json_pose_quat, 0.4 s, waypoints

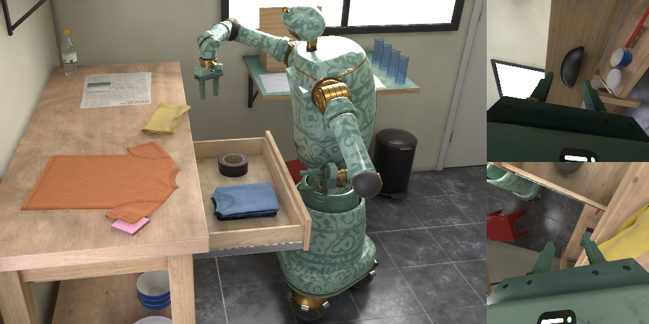R 493 -140 965, -1 1 -100, 84 55 0, 54. L 199 251 773, 100 0 0, 0 1 -100, 55. Base. Camera 678 1768 1737, -15 -86 -49, -99 16 1
{"right": {"position": [0.493, -0.140, 0.965], "rotation": [0.005, -0.475, -0.880, -0.001], "gripper": 0.054}, "left": {"position": [0.199, 0.251, 0.773], "rotation": [0.502, -0.498, 0.504, -0.497], "gripper": 0.055}, "base": [0.000, 0.000, 0.000]}

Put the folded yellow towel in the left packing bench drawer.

{"right": {"position": [0.607, -0.159, 0.942], "rotation": [0.002, -0.246, -0.969, -0.001]}, "left": {"position": [0.198, 0.252, 0.773]}}
